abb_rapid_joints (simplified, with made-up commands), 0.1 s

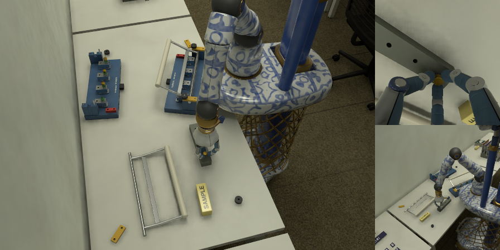R joints -45 36 7 121 -9 24 -37, 305 303 53, 0 1 -100, -9 100 1, 12, tips 0 -13 147, 13 7 148, -12 7 148. Torso joints 574. Base. Camera 549 1009 1158, -15 -60 -78, -97 24 0
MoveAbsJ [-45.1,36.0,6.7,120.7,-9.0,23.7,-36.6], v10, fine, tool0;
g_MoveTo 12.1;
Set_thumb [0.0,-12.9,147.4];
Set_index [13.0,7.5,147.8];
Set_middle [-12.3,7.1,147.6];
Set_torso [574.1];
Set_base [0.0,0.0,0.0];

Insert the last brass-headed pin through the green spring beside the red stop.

MoveAbsJ [-45.1,36.0,6.7,120.7,-9.0,23.6,-36.6], v10, fine, tool0;
g_MoveTo 0.0;
Set_thumb [0.0,-1.9,141.4];
Set_index [-1.0,-0.5,138.8];
Set_middle [1.7,-0.9,138.6];
Set_base [-0.1,-0.2,0.0];
